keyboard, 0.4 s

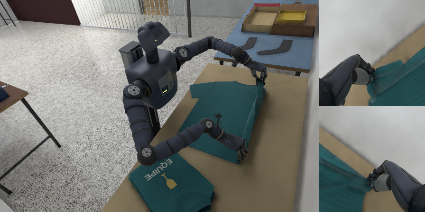R 276 868 575, 34 92 -20, 80 -39 -46, 0, tips 14 41 124, 23 53 126, 5 52 126, -13 47 122, -28 49 109. L 507 778 1009, 27 94 -21, -74 34 58, 0, tips 15 -40 125, 22 -52 126, 3 -48 125, -12 -47 122, -27 -49 109. Base. Camera 942, -10 66 75, 99 15 0

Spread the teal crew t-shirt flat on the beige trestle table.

R> a11 f3 w5 k4 l7 L> a32 f13 w21 k4 e2 l5
